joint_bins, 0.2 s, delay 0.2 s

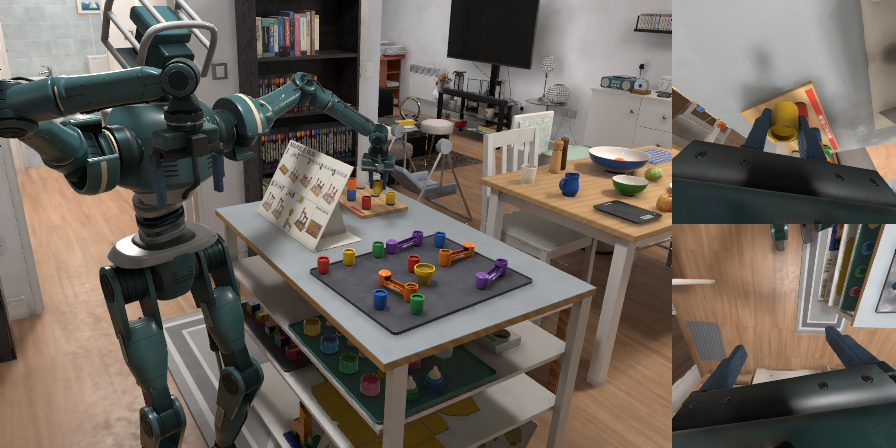R joints 130 39 -106 93 -59 98 -128, 443 -187 431, 0 0 -100, 0 100 0, 110. L joints 53 114 -96 75 95 -56 87, 83 778 140, -19 26 -95, -84 -54 2, 35. Torso joints 473. Base. Camera 1341 -721 779, -65 66 -38, 71 70 1

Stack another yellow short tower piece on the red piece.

128 128 128 127 128 128 128 255 136 127 111 114 138 134 117 56 127 128 128 128
